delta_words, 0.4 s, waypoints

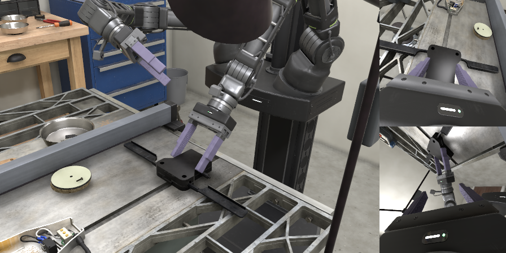R -64 353 950, 74 50 -46, 7 62 78, 96. L 7 531 818, -50 70 -50, -71 0 70, 76. Camera 567, 1 47 88, 100 -2 0

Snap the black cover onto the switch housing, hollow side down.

R right 0 tipaway 0 L right 1 down 15 tipaway 1 tipright 1 close 10
